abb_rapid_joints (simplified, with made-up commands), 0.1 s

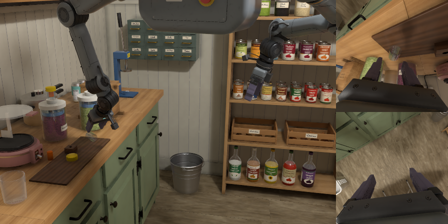R joints 65 24 -87 85 -66 -12 -125, 466 -30 242, -2 29 -96, 100 0 -2, 94. L joints 16 74 -99 95 12 -58 151, 174 590 81, 24 61 -76, -93 36 0, 54. Torso joints 772. Base. Camera -988 -455 657, 82 47 -31, 50 -87 -1
T_ROB_R: MoveAbsJ [64.6,23.9,-86.8,85.3,-66.3,-11.9,-125.3], v10, fine, tool0;
T_ROB_R: g_MoveTo 94.0;
T_ROB_L: MoveAbsJ [16.0,73.6,-99.2,94.6,12.3,-58.3,150.6], v10, fine, tool0;
T_ROB_L: g_MoveTo 53.8;
Set_torso [771.9];
Set_base [0.0,0.0,0.0];

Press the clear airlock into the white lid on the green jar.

T_ROB_R: MoveAbsJ [64.6,23.8,-86.8,85.3,-66.3,-12.0,-125.3], v10, fine, tool0;
T_ROB_L: MoveAbsJ [15.7,70.1,-101.8,92.1,19.5,-62.9,146.8], v150, fine, tool0;
Set_base [0.0,0.1,0.0];
